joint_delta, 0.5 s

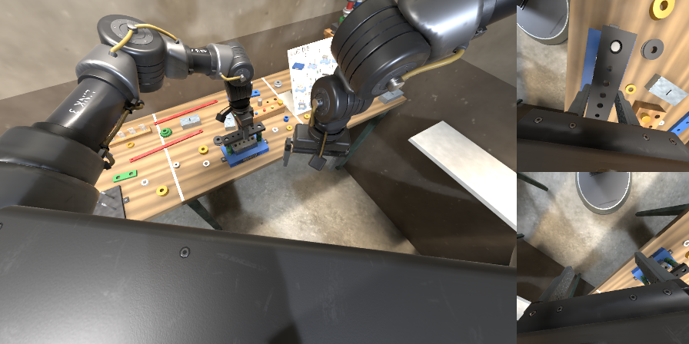R joints 121 11 -112 131 -58 14 -153, 375 -96 298, 0 0 -100, 0 100 0, 110. L joints 92 9 -116 69 -66 11 97, 604 130 134, 0 0 -100, 82 57 0, 44. Torso joints 872. Base. Camera 116 8 699, 48 6 -88, 12 -99 0

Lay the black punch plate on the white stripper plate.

R500500500502500499502500 L475494494481515487491490
